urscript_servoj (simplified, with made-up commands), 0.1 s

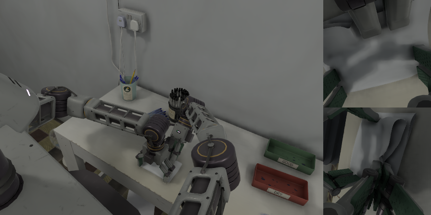R joints 85 -7 -115 39 -48 104 -53, 529 39 20, -66 -6 -75, 74 7 -67, 1. L joints 63 35 -80 112 -113 92 -101, 455 59 2, 0 0 -100, 8 -100 0, 112. Torso joints 311. Camera 30 -288 770, 61 47 -63, 63 -77 4
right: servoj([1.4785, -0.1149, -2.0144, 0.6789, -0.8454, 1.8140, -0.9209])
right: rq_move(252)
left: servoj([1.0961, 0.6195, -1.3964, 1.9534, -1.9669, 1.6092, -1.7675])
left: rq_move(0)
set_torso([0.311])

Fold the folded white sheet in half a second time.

right: servoj([1.4748, -0.1160, -2.0177, 0.6767, -0.8485, 1.8101, -0.9204])
right: rq_move(255)
left: servoj([1.0910, 0.6212, -1.4014, 1.9498, -1.9722, 1.6013, -1.7725])
